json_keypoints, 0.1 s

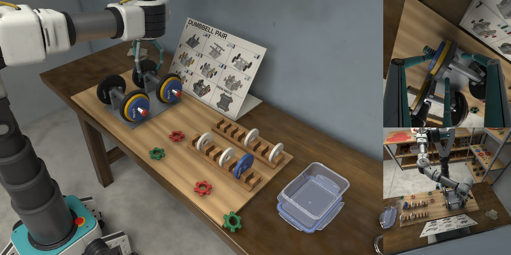R 598 65 121, 0 0 -100, 0 -100 0, 84, tips 0 -47 199, 42 24 200, -42 25 200. Base. Camera -70 -881 797, 53 53 -66, 71 -71 0
{"arm": {"points": [598.1, 65.9, 240.9, 598.0, 117.2, 120.7, 597.6, 13.6, 121.1], "thumb": [0.0, -47.3, 199.4], "index": [42.1, 24.3, 199.5], "middle": [-42.1, 24.5, 199.7]}, "base": [0.0, 0.0, 0.000]}

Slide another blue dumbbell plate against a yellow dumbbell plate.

{"arm": {"points": [598.5, 67.4, 240.9, 598.4, 119.3, 120.7, 598.1, 14.5, 121.1], "thumb": [0.0, -48.3, 199.5], "index": [42.1, 24.9, 199.6], "middle": [-42.1, 24.6, 199.2]}, "base": [0.1, 0.0, 0.000]}
